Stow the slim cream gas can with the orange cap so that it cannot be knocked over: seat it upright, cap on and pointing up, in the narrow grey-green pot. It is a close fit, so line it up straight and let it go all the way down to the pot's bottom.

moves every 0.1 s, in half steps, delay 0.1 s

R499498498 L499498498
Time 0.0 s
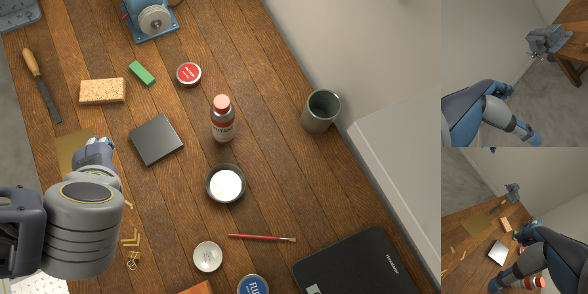C572 R448632282500600500460500592081t513490603i518589604m503590605r489590602e391547250 L304648338500600500539500408081t513510603i518411604m503411605r489410602e339559249

R504500499501502502500
R508504500504508505500
R517508501507516510500
R526512504511522515500
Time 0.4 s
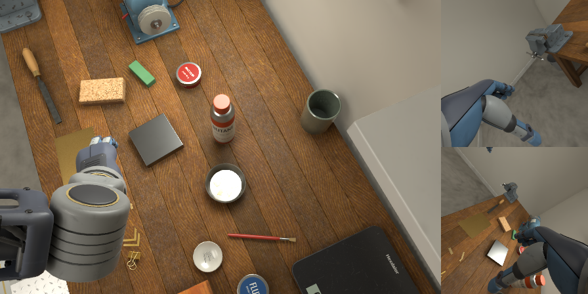C572 R449633282497600502464498593081t513490603i518589604m503590605r489590602e392547250 L304648338500600500539500408081t513510603i518411604m503411605r489410602e339559249

R532516507513526521500
R533520506514530523500
R535520506513530521500
R535518506515530521500
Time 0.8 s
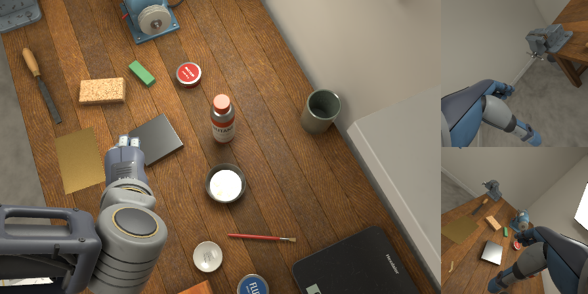C572 R455637285483598513485485598081t513490603i518589604m503590605r489590602e401552250 L304648338500600500539500408081t513510603i518411604m503411605r489410602e339559249

R533518506515530521500
R533520506513530521500
R533520506513530521500
R532520507514530523500
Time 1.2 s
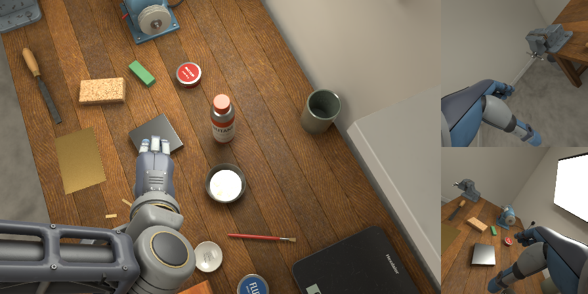C572 R463641287473592527510475596081t513490603i518589604m503590605r489590602e410557250 L304648338500600500539500408081t513510603i518411604m503411605r489410602e339559249

R532520507515530522500
R532520507515530521500
R530520507513530521500
R530520507513530521500
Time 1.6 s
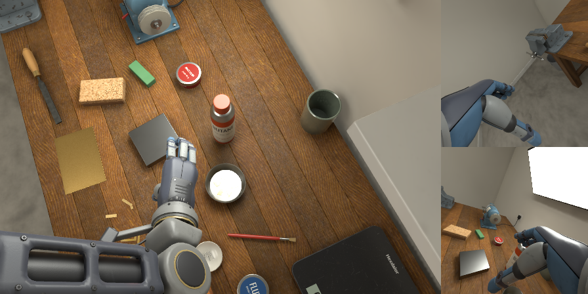C572 R469646289466584543535469588081t513490603i518589604m503590605r489590602e417563249 L304648338500600500539500408081t513510603i518411604m503411605r489410602e339559249

R530522507513532521500
R530522507513532521500
R530522509513530521500
R530522509515530521500
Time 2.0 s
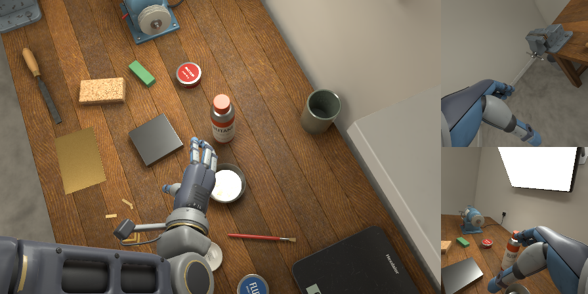C572 R476650292465573559560469574081t513490603i518589604m503590605r489590602e422568248 L304648338500600500539500408081t513510603i518411604m503411605r489410602e339559249

R528520510515530521500
R526522509513530521500
R524522511514530523500
R525524513514530523500
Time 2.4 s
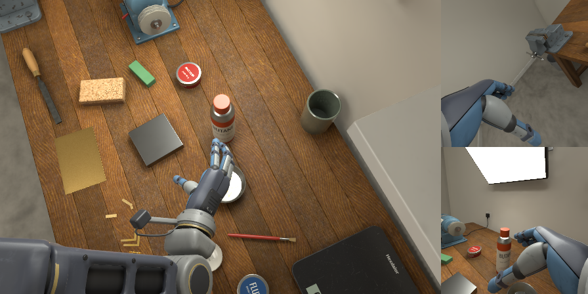C572 R482655295469561573579474556081t513490603i518589604m503590605r489590602e427572247 L304648338500600500539500408081t513510603i518411604m503411605r489410602e339559249

R525524513513530521500
R523524514513530521500
R521522514515530521500
R520524517515530521500
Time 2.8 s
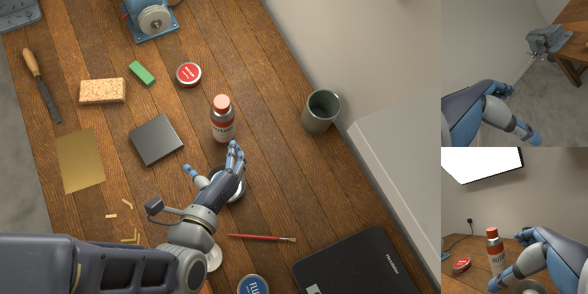C572 R488660299477548585592483534081t513490603i518589604m503590605r489590602e430577248 L304648338500600500539500408081t513510603i518411604m503411605r489410602e339559249

R518526517513530521500
R514526519513530521500
R507520517510524518500
R502514512506516513500
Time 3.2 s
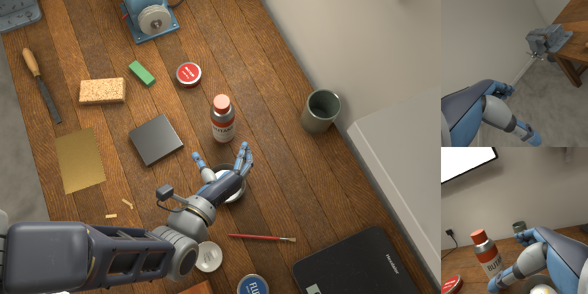C572 R492665303490537592599496512081t513490603i518589604m503590605r489590602e432581250 L304648338500600500539500408081t513510603i518411604m503411605r489410602e339559249

R500506506504510507500
hold
hold
R499498498
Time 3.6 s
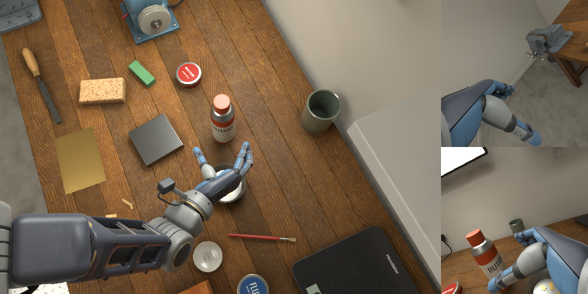C572 R492667305494534594600501506081t513490603i518589604m503590605r489590602e433582252 L304648338500600500539500408081t513510603i518411604m503411605r489410602e339559249

hold
hold
R499496496
hold
R499496498
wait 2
R500500508t500506501i500494501m500493500r500493500
R502502520t500503501i500497501m500499500r500494500
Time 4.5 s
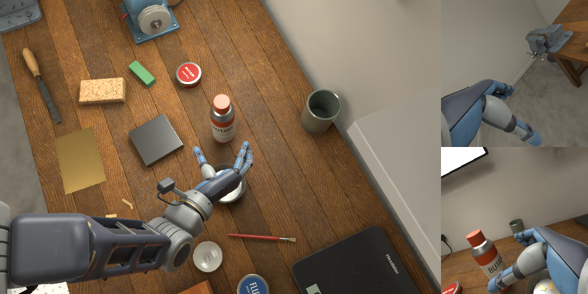C572 R492666305494534594600500506081t513490603i518589604m503590605r489590602e433581252 L304648338500600500539500408081t513510603i518411604m503411605r489410602e339559249

R502502541t500512503i500493502m500495500r500493500
R503502558501500497500t500506500i500495500m500495500r500495500e502512527
R503502564t500504500i500496500m500495500r500495500e501512529
R500502559t500500499i500498499m500495500r500497500e499510530
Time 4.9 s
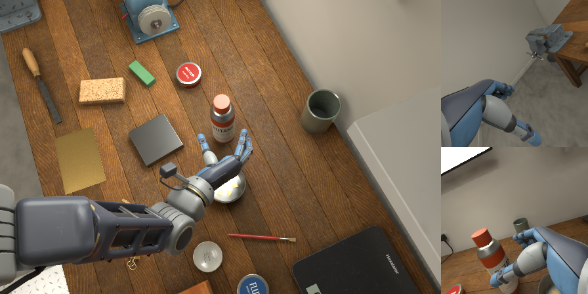C572 R493667313494534594600500506072t513498606i518582606m503584605r490582602e433583256 L304648338500600500539500408081t513510603i518411604m503411605r489410602e339559249

R497498545i500501500m500499500
R498498528t500509501i500495501m500496500
R498496513t500500499i500500499m500499500
R499498503t500507501i500495500m500497500
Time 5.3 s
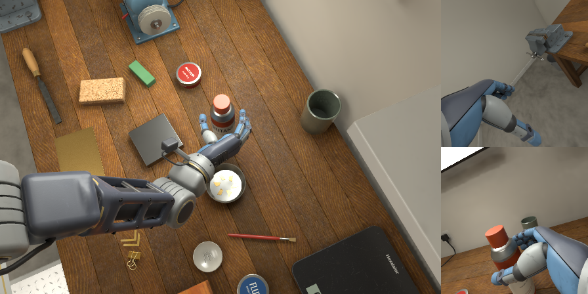C572 R493668324494534594600499506068t513500605i518580606m503580605r490579602e433585261 L304648338500600500539500408081t513510603i518411604m503411605r489410602e339559249

Rt501514500i500492500m500495500
Rt500503500i500495500r500495500
Ri500497500m500495500
Rt499491499i500502500m500495500r500495500
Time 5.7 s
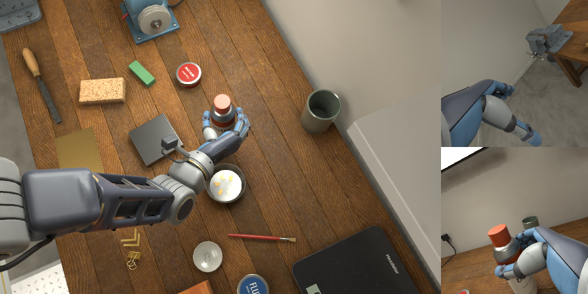C572 R493668324494534594600499506053t513509606i518573606m503576605r490579602e433585261 L304648338500600500539500408081t513510603i518411604m503411605r489410602e339559249

Rm500495500r500495500
Ri500502500m500495500r500495500
Rt500499500i500502500m499500500r500495500
Rt501509500i500497500m500499500
